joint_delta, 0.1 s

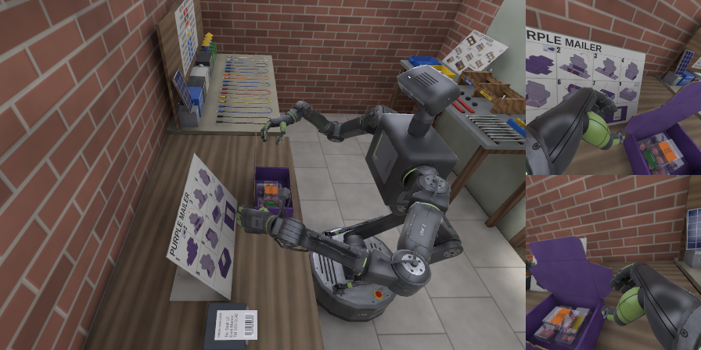R joints 22 40 -1 117 66 -60 41, 514 -196 173, 25 76 -60, 95 -8 29, 40, tips 15 19 124, 21 74 125, 4 75 125, -12 75 122, -28 77 109. L joints 87 60 -84 85 120 -38 28, 591 212 182, -1 -80 -60, -100 1 1, 40, tips 15 -19 125, 21 -75 125, 4 -74 125, -12 -75 122, -28 -77 109. Torso joints 305. Base. Camera 595 815 905, -4 -73 -68, -100 1 4

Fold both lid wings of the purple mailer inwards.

R484489525500465495581501t500500500i500500500m500500500r500500500l500500500 L500500500500500500500501t500500500i500500500m500501500r500500500l500499500 B500500500
